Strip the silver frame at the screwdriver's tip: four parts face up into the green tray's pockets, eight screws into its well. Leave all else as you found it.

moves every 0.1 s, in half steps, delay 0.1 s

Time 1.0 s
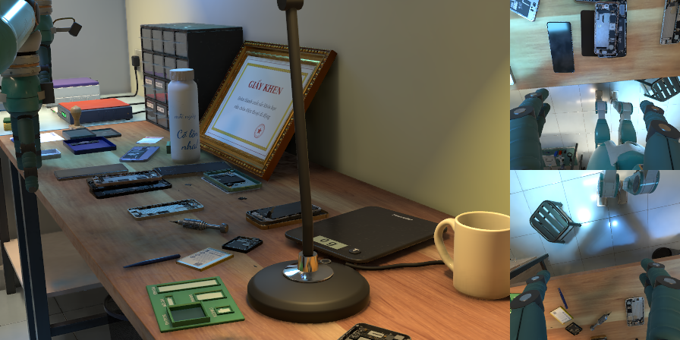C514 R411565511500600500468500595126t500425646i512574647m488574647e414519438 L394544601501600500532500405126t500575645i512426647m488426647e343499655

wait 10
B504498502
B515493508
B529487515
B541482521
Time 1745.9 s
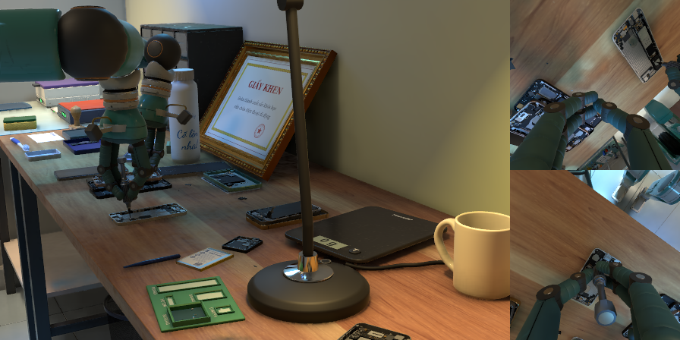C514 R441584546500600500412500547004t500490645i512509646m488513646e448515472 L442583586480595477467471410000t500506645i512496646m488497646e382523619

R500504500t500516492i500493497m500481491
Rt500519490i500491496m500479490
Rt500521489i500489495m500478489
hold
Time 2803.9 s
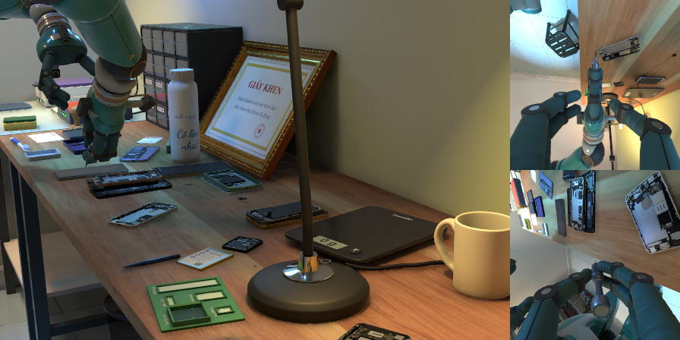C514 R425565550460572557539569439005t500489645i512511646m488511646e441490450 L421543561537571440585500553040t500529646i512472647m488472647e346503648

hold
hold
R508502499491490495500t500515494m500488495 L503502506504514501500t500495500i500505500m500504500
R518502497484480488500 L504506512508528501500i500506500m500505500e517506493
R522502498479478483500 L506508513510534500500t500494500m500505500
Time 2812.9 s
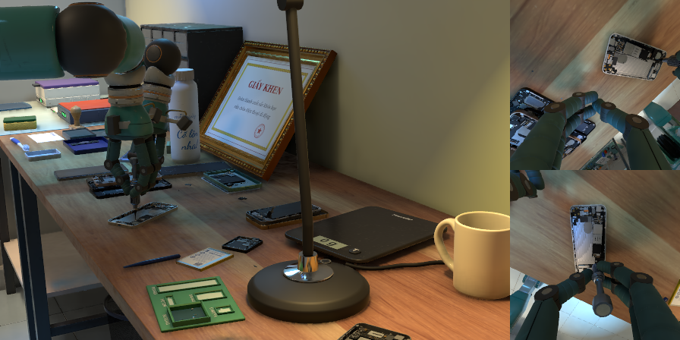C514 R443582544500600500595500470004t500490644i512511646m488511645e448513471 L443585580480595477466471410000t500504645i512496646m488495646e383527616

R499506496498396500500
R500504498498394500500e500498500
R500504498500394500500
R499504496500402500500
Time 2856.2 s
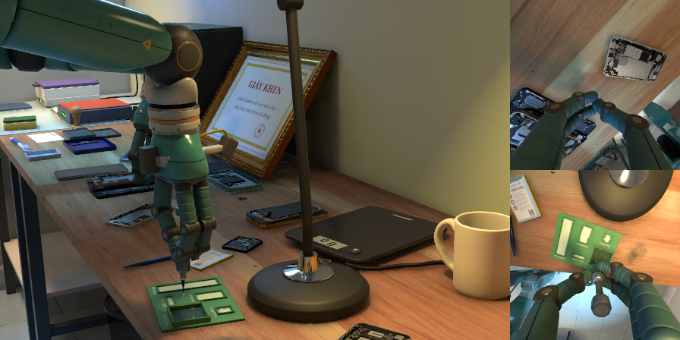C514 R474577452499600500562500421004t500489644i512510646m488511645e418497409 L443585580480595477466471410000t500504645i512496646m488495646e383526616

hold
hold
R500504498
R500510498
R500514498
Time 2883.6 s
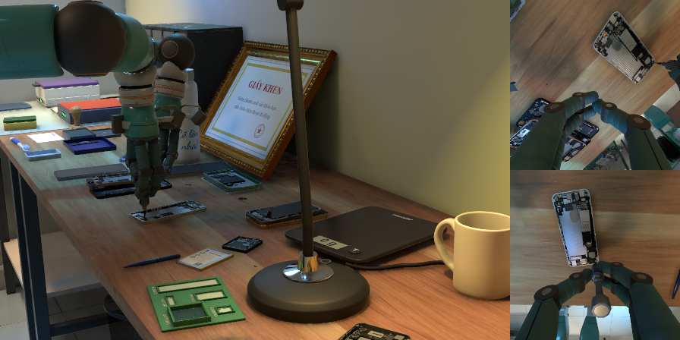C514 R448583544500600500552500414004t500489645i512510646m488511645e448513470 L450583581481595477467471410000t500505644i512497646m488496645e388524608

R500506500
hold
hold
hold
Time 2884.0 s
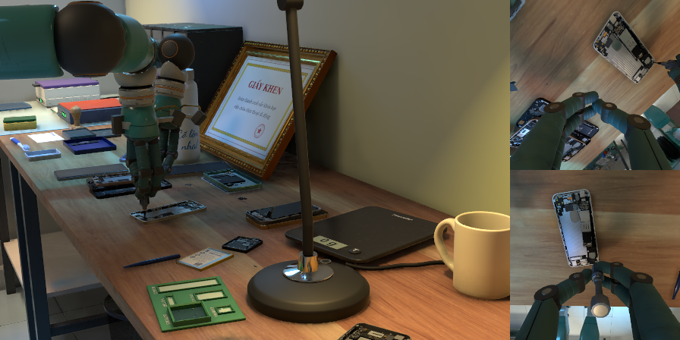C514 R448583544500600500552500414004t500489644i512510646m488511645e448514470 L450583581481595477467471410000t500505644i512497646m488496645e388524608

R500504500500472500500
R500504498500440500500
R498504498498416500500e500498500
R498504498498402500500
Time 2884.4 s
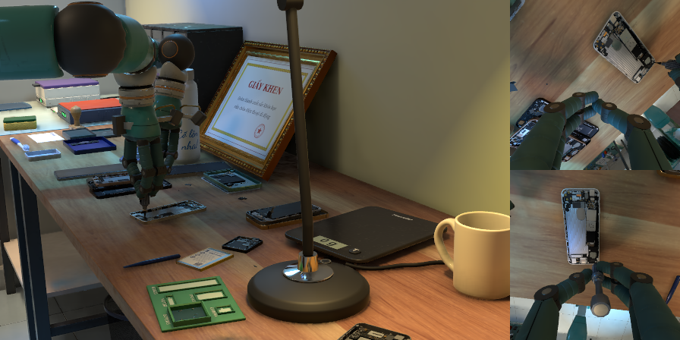C514 R448583543500600500573500432004t500489644i512510646m488511645e448514470 L450583581481595477467471410000t500505644i512497646m488496645e388524608

R498504500500396500500
R498504498500396502500e500500498
R500504498500396500500
R500504498500394500500
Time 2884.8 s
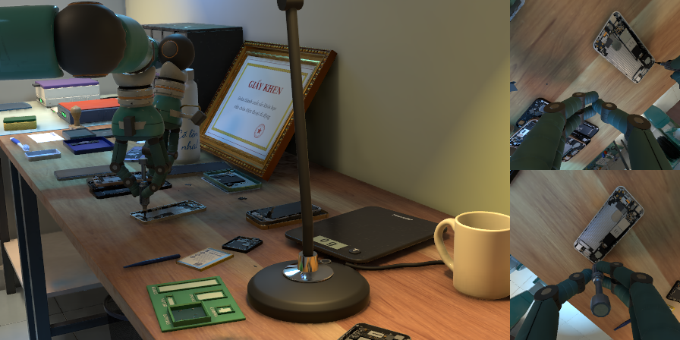C514 R447583543500600500600500500004t500489645i512510646m488511645e448513470 L450582581481595477467471410000t500505644i512497646m488496645e388524608

R500504498498394500500
R500504498498404500500e500498500
R500504498500438502500
hold
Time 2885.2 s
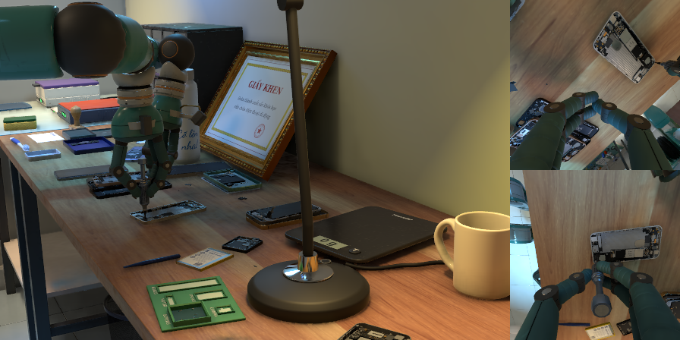C514 R447583543500600500580500561004t500489644i512510646m488511645e448514470 L450583581481595477467471410000t500505644i512497646m488496645e388524608

R502504500500496500500
R500504500
hold
hold
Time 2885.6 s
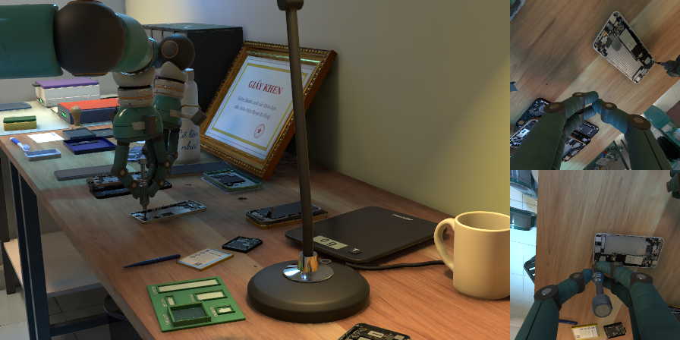C514 R447583543500600500573500569004t500489644i512510646m488511645e448513469 L450583581481595477467471410000t500505644i512497646m488496645e388524608

hold
hold
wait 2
R502504498500470500500
R502504498500438500500
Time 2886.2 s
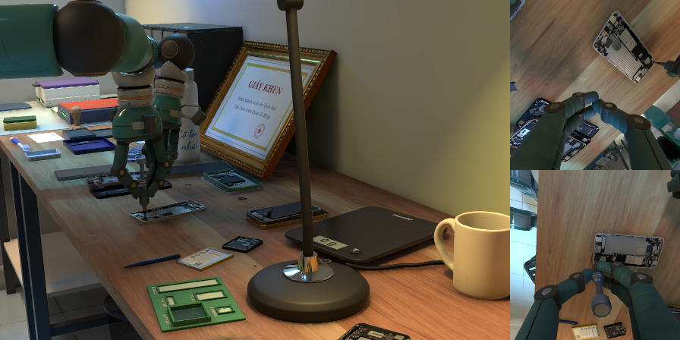C514 R447583543500600500571500570004t500489644i512510646m488511645e448513469 L450583581481595477467471410000t500505644i512497646m488496645e388524608

R500504498500416500500
R500504498498404500500t500520490i500484493e500498500
R502504498498396500500
R502504500500394502500
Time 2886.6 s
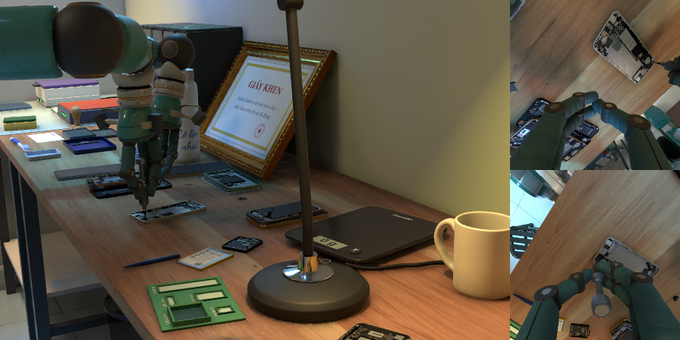C514 R448583543500600500525500597004t500489645i512510646m488511645e448513469 L450583581481595477467471410000t500505644i512497646m488496645e388524608

R502504500500394502500e500500500
R502504500498396500500
R502504500498396500500
R502504500500402500500
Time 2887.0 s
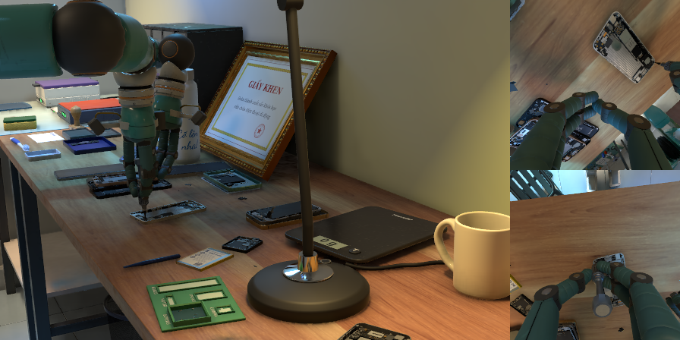C514 R448583543500600500443500582004t500489645i512510646m488511645e448514469 L450583581481595477467471410000t500505644i512497646m488496645e388524608

R502504500500438500500
R500504500500476500500
hold
hold
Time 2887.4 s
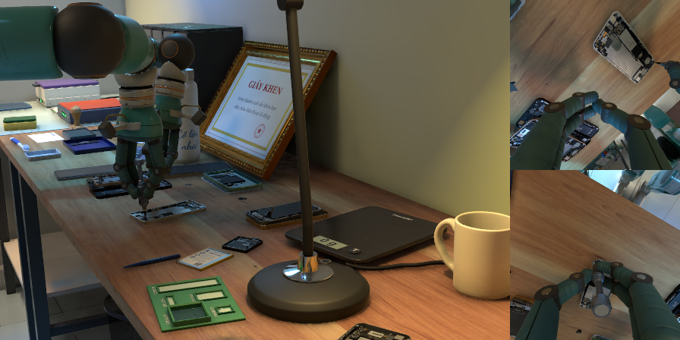C514 R448583543500600500417500555004t500489645i512510646m488511645e448514469 L450583581481595477467471410000t500505644i512497646m488496645e388524608

hold
R500498500
R500494500
R500494500
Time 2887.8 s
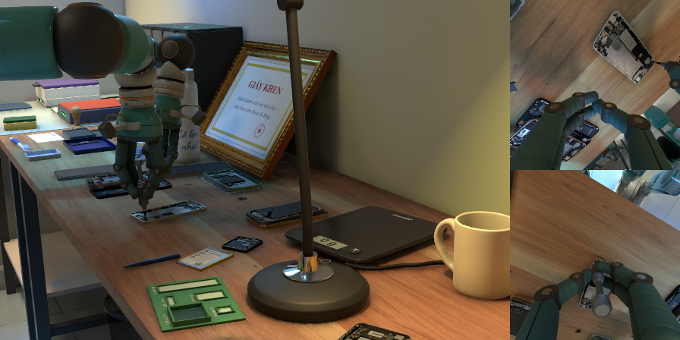C514 R448582542500600500417500555004t500489645i512510646m488511645e448514469 L450583581481595477467471410000t500505644i512497646m488496645e388524608

hold
R498498500
R496500501
hold
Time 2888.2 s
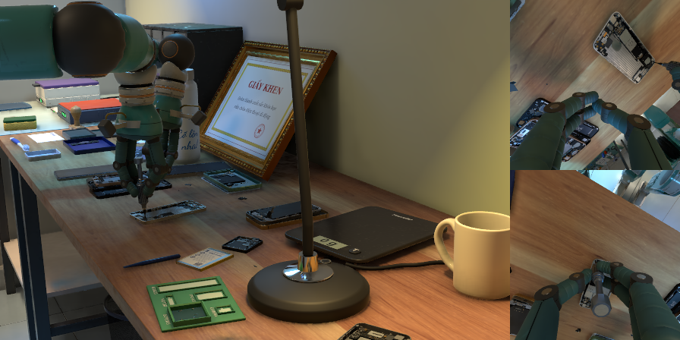C514 R448582542500600500417500555004t500489645i512510646m488511645e448514469 L450583581481595477467471410000t500505644i512497646m488496645e388524608

R500504500
R500504500
R500504500e500496502
R500504500e500494502
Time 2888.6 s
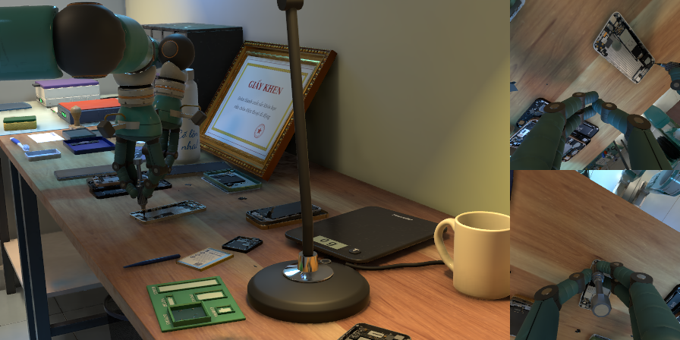C514 R448582542500600500417500556004t500489645i512510646m488511645e448514469 L450583581481595477467471410000t500505644i512497646m488496645e388524608

R500504500
hold
hold
R500504500500470500500
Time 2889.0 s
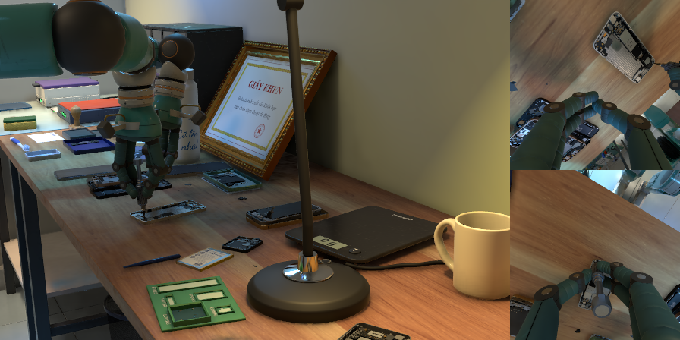C514 R448583543500600500417500556004t500489645i512510646m488511645e448513469 L450583581481595477467471410000t500505644i512497646m488496645e388524609

R500504500500438500500
R502504500498416500500
R502504500498404500500
R502506502500396502500e500498500
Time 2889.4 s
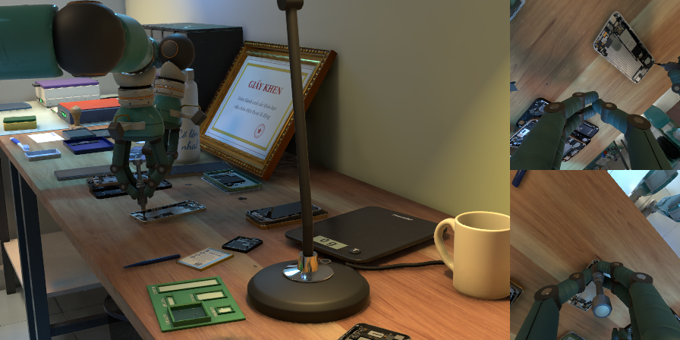C514 R448583543500600500401500512004t500489645i512510646m488511645e448514469 L450583581481595477467471410000t500505644i512497646m488496645e388524609

R500506502500394502500
R500504502500396500500
R500504502500396500500
R500506500500394500500e500500500
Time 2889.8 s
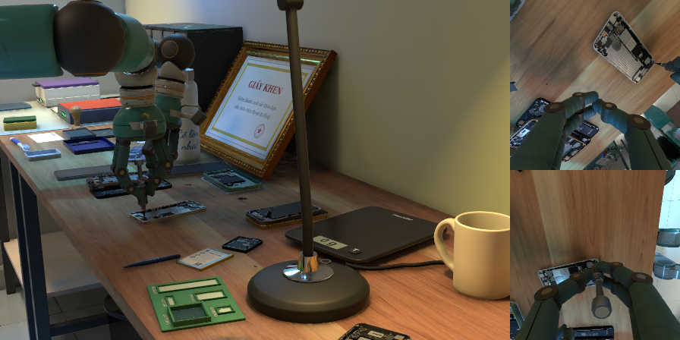C514 R448583543500600500414500448004t500489645i512510646m488511645e448514469 L450583581481595477467471410000t500505644i512497646m488496645e388524609

R500504500500402500500
R500504500498438498500
R500504500498476500500
R500504500500494500500
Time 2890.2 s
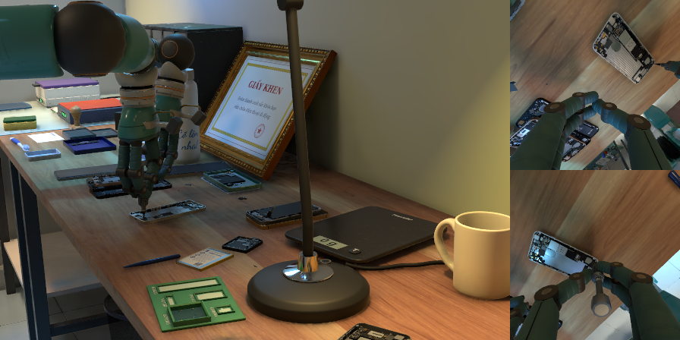C514 R448583544500600500462500407004t500489645i512510646m488511645e448514470 L450583581481595477467471410000t500505644i512497646m488496645e388524609

hold
hold
R502500498
R502494498
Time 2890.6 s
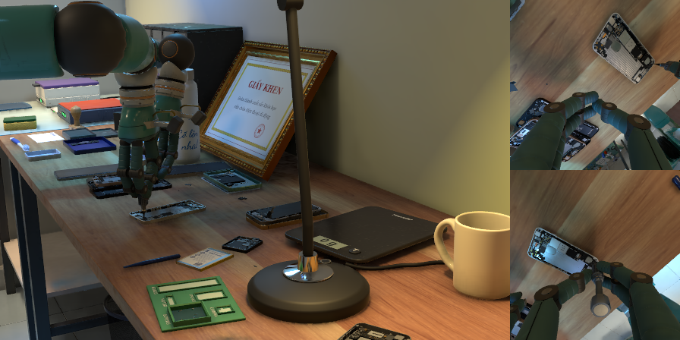C514 R448583544500600500465500406004t500489645i512510646m488511645e448514470 L450583581481595477467471410000t500505644i512497646m488496645e388524609

R500486498 Li500500501
R500482500500508500500 Li500500501
R500486500500542500500 Li500501500
R500494500500578500500 Li500500499
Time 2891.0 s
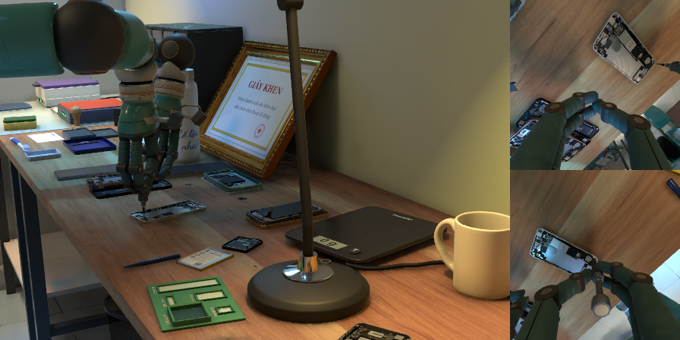C514 R448580543500600500459500409004t500489645i512510646m488511645e448512469 L450583581481595477467471410000t500505644i512497646m488496645e388524609

R500500498500598500500e500494498
R500502498500600500500
R500500498500600500500
R500500498500602500500
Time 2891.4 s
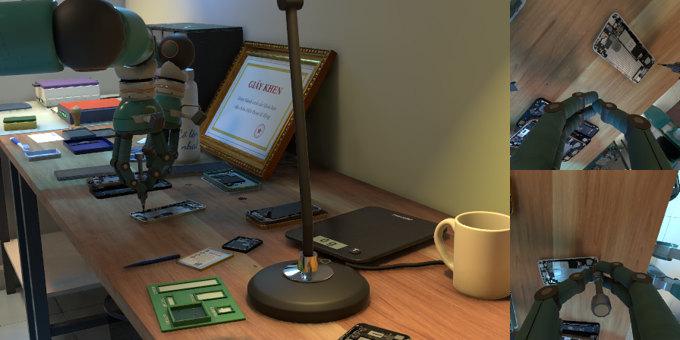C514 R448580543500600500410500456004t500489645i512510646m488511645e448512469 L450583581481595477467471410000t500505644i512496646m488496645e388524609

R500500498500602500500e500494498
R500500498500594500500
R500498500500560500500
hold
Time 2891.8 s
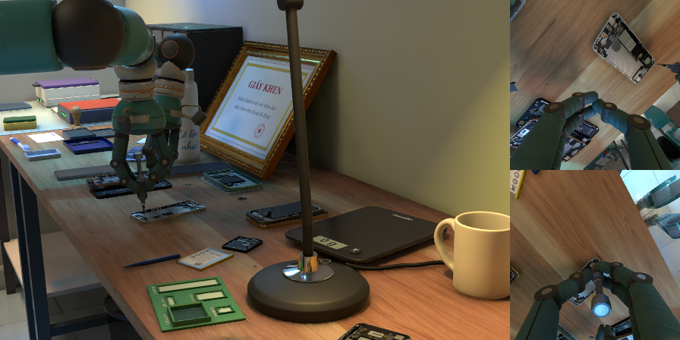C514 R448580543500600500403500524004t500489645i512510646m488511645e448511469 L450583581481595477467471410000t500505644i512496646m488496645e388524608

R500500500
R500500500500500500500
Li500501500
R500500500500506500500 Lt500499500
R498500500500542500500
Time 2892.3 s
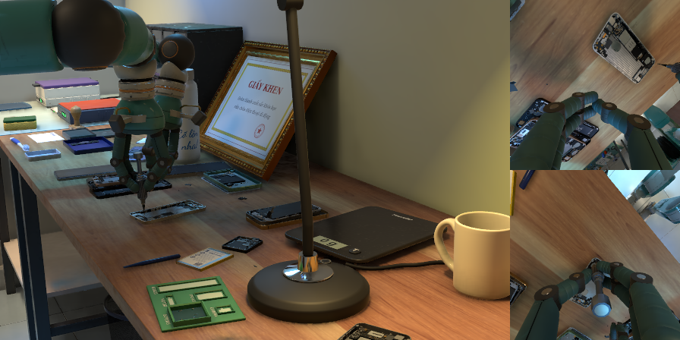C514 R448580543500600500404500529004t500489645i512510646m488511645e448511469 L450583581481595477467471410000t500505644i512496646m488496645e388524608

R498500498500582500500
R498500498500602500500e500496500
R498500500500606500500
R498500500500606500500
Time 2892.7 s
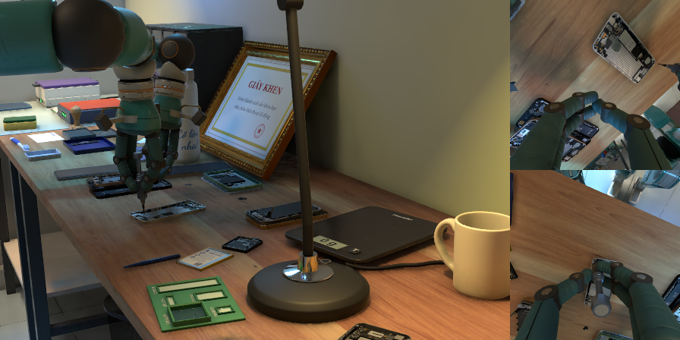C514 R448580542500600500429500571004t500489645i512510646m488511645e448511469 L450583581480595477467471410000t500504644i512496646m488496646e388524609

R498500500500606500500e500498498
R498500500500606500500
R498498502500606500500
R498500502500606500500e500498500
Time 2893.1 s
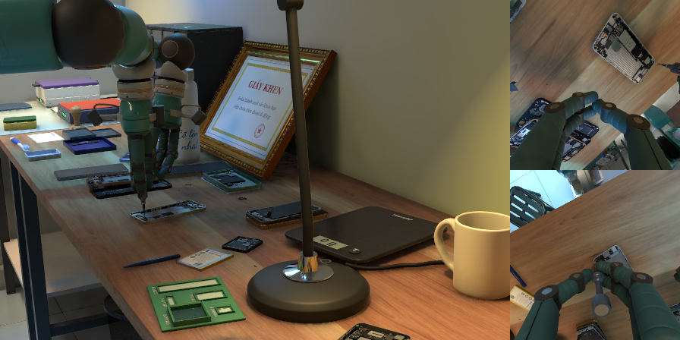C514 R447580543500600500509500600004t500489645i512510646m488511645e448511469 L450583581481595477467471410000t500504644i512496646m488496646e388524608

R500500502500606500500
R500500502500606500500
R500500502500606500500e500496500
R500500502500606498500
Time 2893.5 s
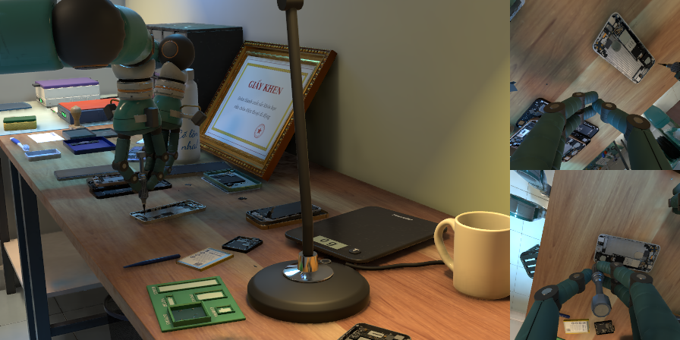C514 R447580543499600500577501564004t500489645i512510646m488511645e448511469 L450583581481595477467471410000t500504644i512496646m488496646e388524609

R500498502500606498500
R500500502500604500500e500496500
R500500500500604500500
R502500500500606500500
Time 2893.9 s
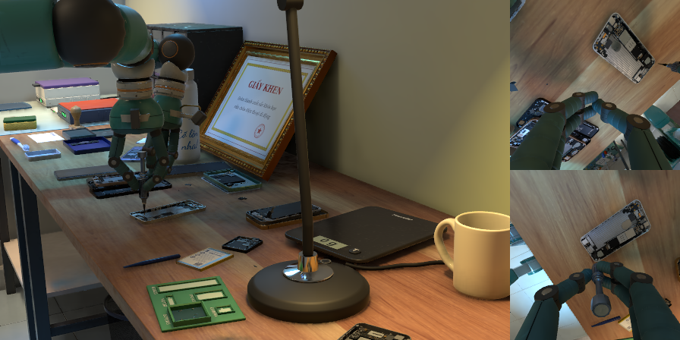C514 R447580544500600500600500502004t500489645i512510646m488511645e448510470 L450583581481595477467471410000t500504644i512496646m488496646e388524609

R502498502502606500500e500496498
R502500502500606500500
R502500502500598500500
R502508500500562500500
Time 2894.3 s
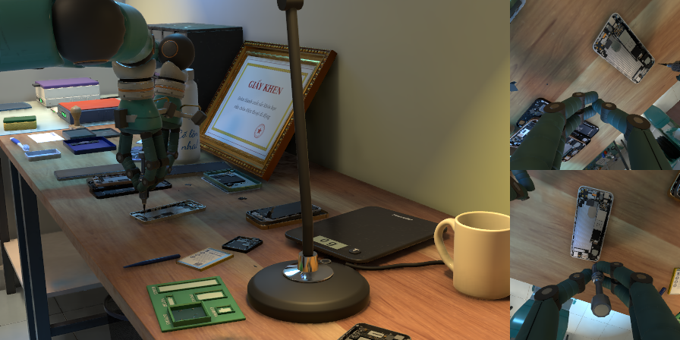C514 R448580544500600500566500425004t500489645i512510646m488511645e448510470 L450583581481595477467471410000t500504644i512496646m488496646e388524609

R502512498500524500500
R500512498
R500510500
R500508500
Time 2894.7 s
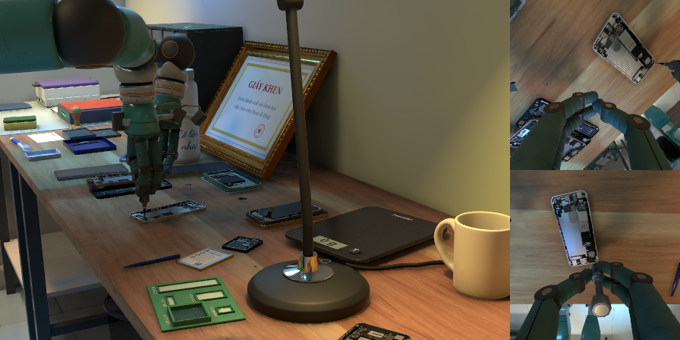C514 R448582543500600500550500413004t500489645i512510646m488511645e448511470 L450583581481595477467471410000t500504644i512496646m488496646e388525609

R500506500
hold
R500504500
hold
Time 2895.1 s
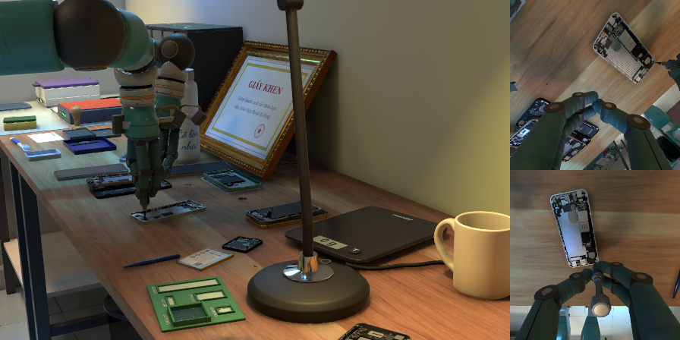C514 R448583543500600500550500414004t500489645i512510646m488511645e448512470 L450583581481595477467471410000t500504644i512496646m488496646e388525609

hold
hold
hold
hold
R500500498
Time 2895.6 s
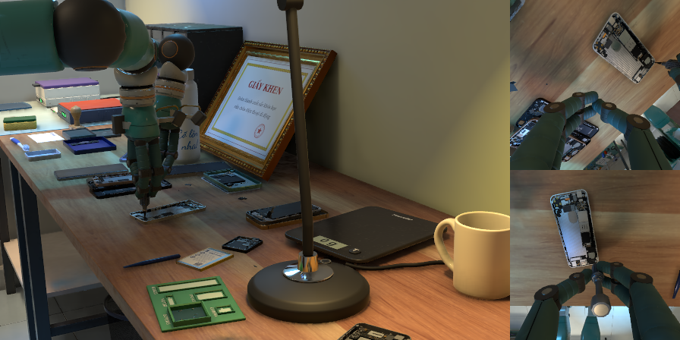C514 R448583544500600500550500414004t500489645i512510646m488511645e448512470 L450583581481595477467471410000t500504644i512496646m488496646e388525609

R500496498
R500494500
R500496502
R500500502
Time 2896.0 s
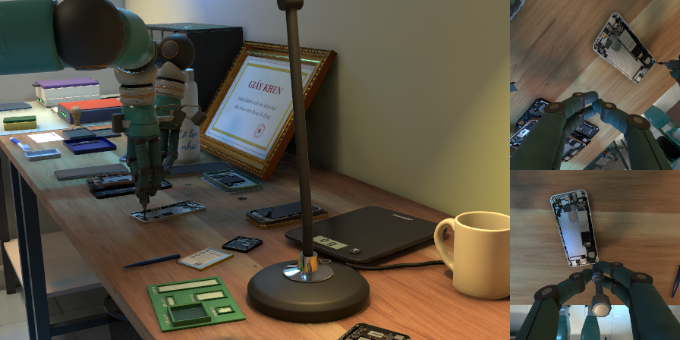C514 R448582543500600500550500414004t500489645i512510646m488511645e448511470 L450583581480595477467471410000t500504644i512496646m488496646e388525609

R500504502
R500504500
R500504500
R500504500
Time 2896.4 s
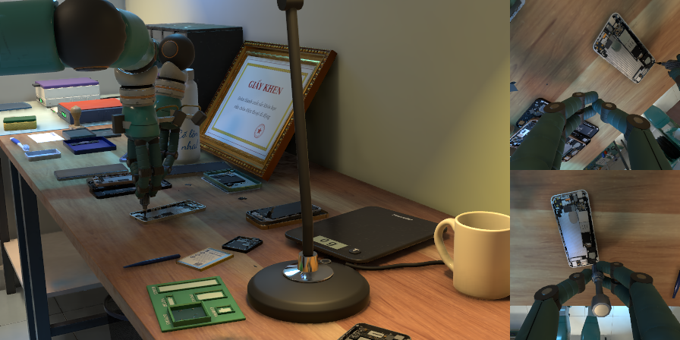C514 R448583544500600500551500414004t500489645i512510646m488511645e448512470 L450583581481595477467471410000t500504644i512496646m488496646e388524609

hold
hold
hold
hold
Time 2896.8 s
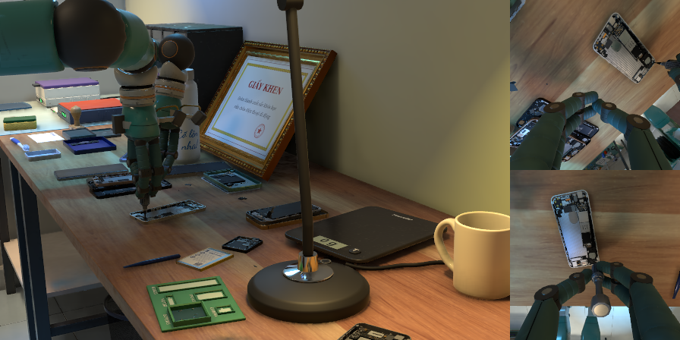C514 R448583544500600500551500414004t500489645i512510646m488511645e448512470 L450583581481595477467471410000t500504644i512496646m488496646e388524609

hold
hold
hold
hold
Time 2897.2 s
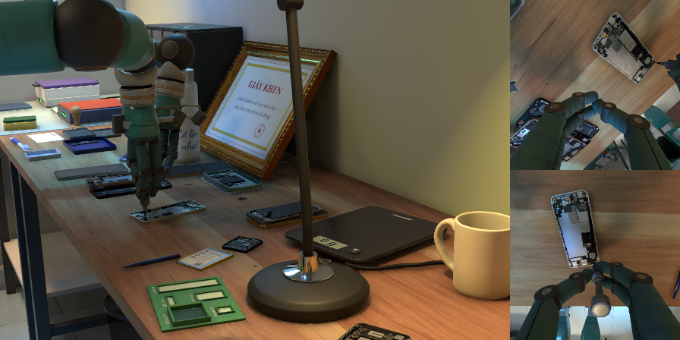C514 R448583544500600500551500414004t500489645i512510646m488511645e448512470 L450583581481595477467471410000t500504644i512496646m488496646e388525609

hold
Lt500499500
hold
hold
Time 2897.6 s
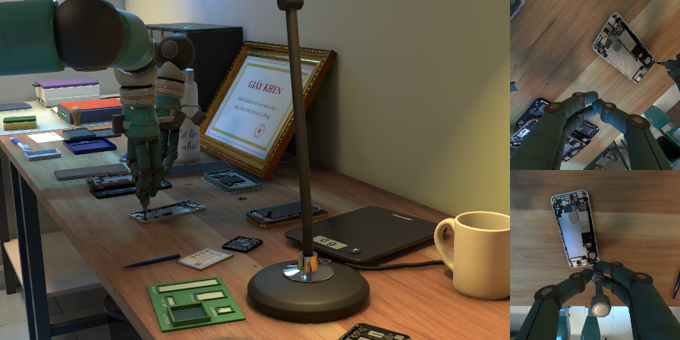C514 R448583544500600500551500414004t500489645i512510646m488511645e448512470 L450583581481595477467471410000t500504644i512496646m488496646e388525609

R500500498
R500496498e498488502
Re498488502
hold
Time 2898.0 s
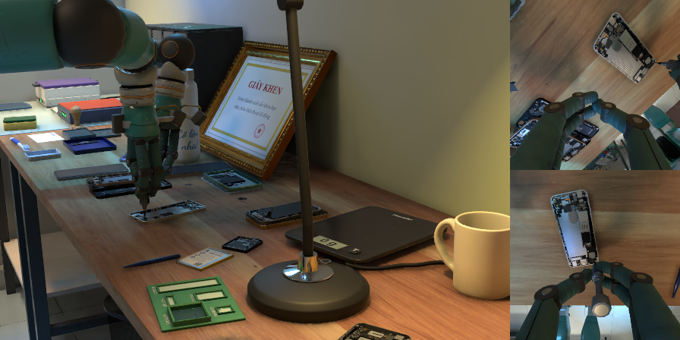C514 R448582544500600500551500414004t500489645i512510646m488511645e448511470 L450582581481595477467471410000t500504644i512496646m488496646e388524609

hold
R500502500
R500502500
R500504500
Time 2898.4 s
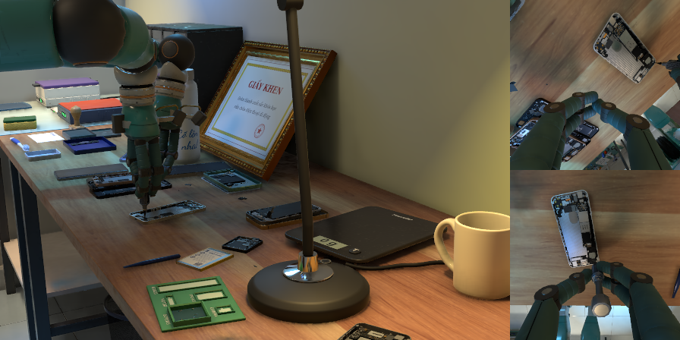C514 R448583544500600500551500414004t500489645i512510646m488511645e447510470 L450583581480595477467471410000t500504644i512496646m488496646e388524608

R500504500
R500506500
hold
hold
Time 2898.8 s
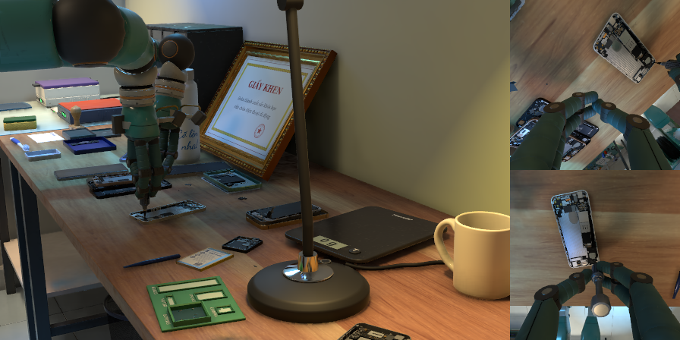C514 R448583544500600500551500414004t500489645i512510646m488511645e447511470 L450583581481595477467471410000t500504644i512496646m488496646e388524608

hold
R500500498
R500496498
R500496500
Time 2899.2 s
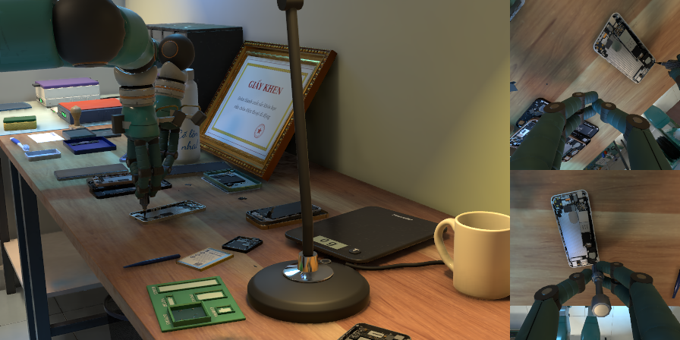C514 R448582543500600500551500414004t500489645i512510646m488511645e447510470 L450583581480595477467471410000t500504644i512496646m488496646e388524608

hold
R500500500
R502502500
R502504500
R500504500
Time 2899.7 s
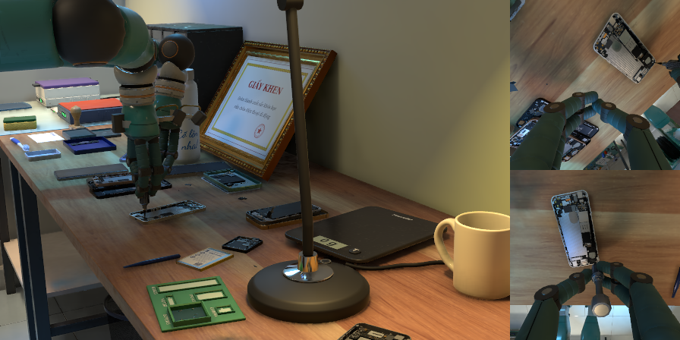C514 R448582544500600500551500414004t500489645i512510646m488511645e447510470 L450583581481595477467471410000t500504644i512496646m488496646e388524608

R500504500
hold
R500504500
hold
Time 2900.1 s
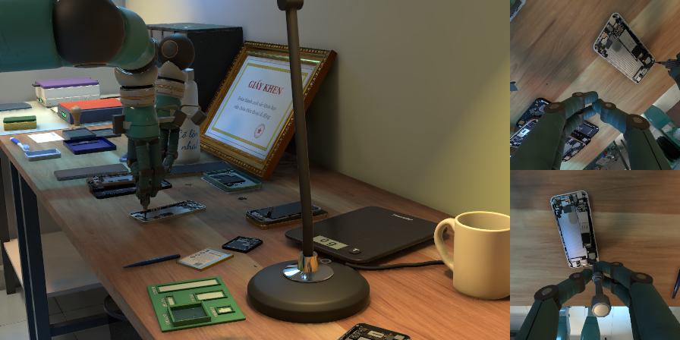C514 R448583544500600500551500414004t500489645i512510646m488511645e447511470 L450583581481595477467471410000t500504644i512496646m488496646e388524608

hold
hold
hold
hold
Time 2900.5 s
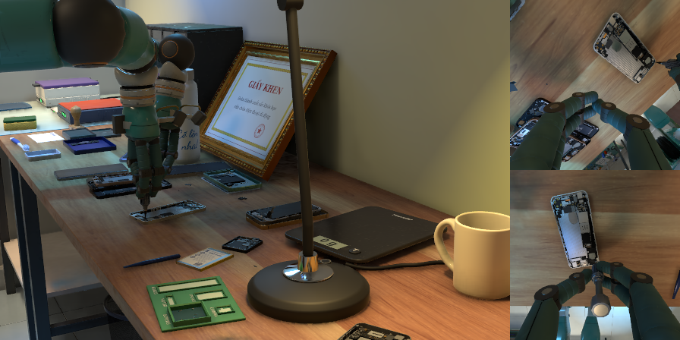C514 R448583544500600500551500414004t500489645i512510646m488511645e447511470 L450583581481595477467471410000t500504644i512496646m488496646e388524608

hold
hold
hold
hold
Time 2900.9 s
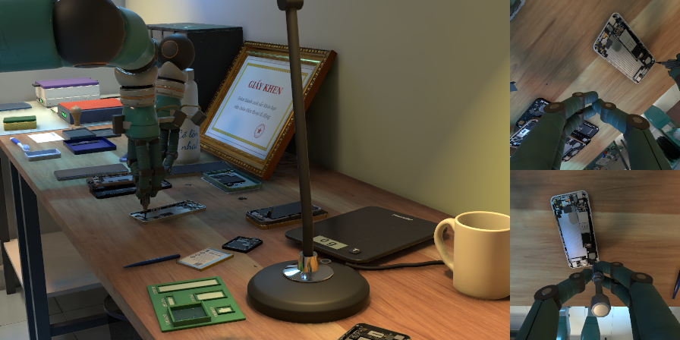C514 R448583544500600500551500414004t500489645i512510646m488511645e447511470 L450583581481595477467471410000t500504644i512496646m488496646e388524608

hold
R500500498
R500496498
hold
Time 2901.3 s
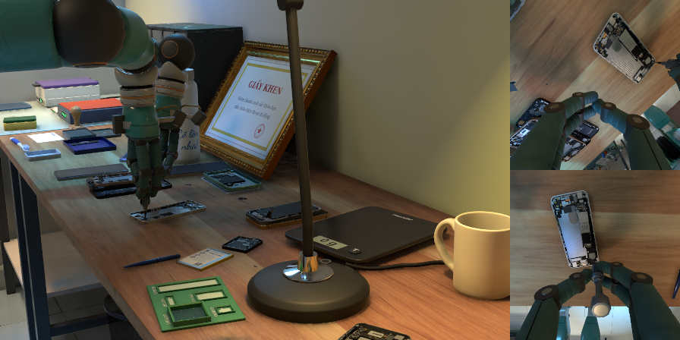C514 R448583544500600500551500414004t500489645i512510646m488511645e447511470 L450583581481595477467471410000t500504644i512496646m488496646e388524608

hold
R498500500
R498502500
R500504500
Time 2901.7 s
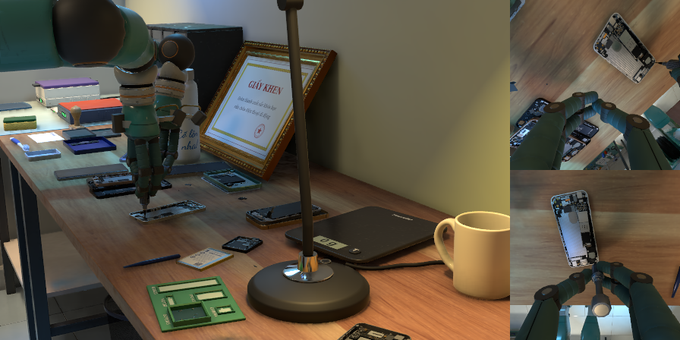C514 R448582543500600500550500414004t500489645i512510646m488511645e447510470 L450583581481595477467471410000t500504644i512496646m488496646e388524608

R500504500
R500504500
hold
hold
